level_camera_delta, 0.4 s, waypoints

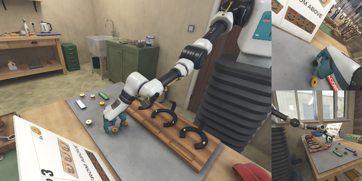R -69 422 395, 0 100 1, -89 0 -46, 23, tips 15 21 124, 15 73 126, 6 43 74, -10 40 66, -21 39 60. Base. Camera 447, 2 50 87, 100 -5 0

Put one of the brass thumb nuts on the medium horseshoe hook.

R500500500500499500491t500505501i500492499m500500500r500500500l500500500 B500500500
